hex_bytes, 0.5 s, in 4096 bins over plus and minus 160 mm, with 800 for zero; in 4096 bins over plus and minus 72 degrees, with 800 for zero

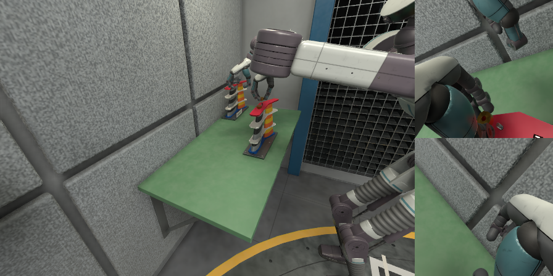R 166 298 1124, 1 100 0, -99 1 12, 31, tips 24 22 136, 24 94 137, 9 54 93. L 273 320 993, -1 100 1, 99 1 -14, 16, tips 21 -38 153, 34 -75 155, 9 -75 154. Base. Camera 1422, -4 49 87, 100 8 0

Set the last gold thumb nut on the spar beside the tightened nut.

800800800800800800BC6800800800800800800800800800832819818800800800FCD800800800800800800800800800800800800
